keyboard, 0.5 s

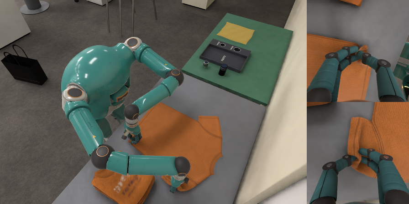R 108 985 288, 1 100 1, 50 -1 87, 2, tips 0 -10 142, 12 9 144, -12 10 144. L -112 970 517, -5 100 -7, -85 -1 53, 0, tips 0 5 142, 12 -7 145, -12 -4 144. Base. Camera 1000, 0 78 63, 100 0 0

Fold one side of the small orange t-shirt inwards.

R> d2 r1 w5 x2 thumb 0 17 -8 index 0 -12 -4 middle 0 -14 -5
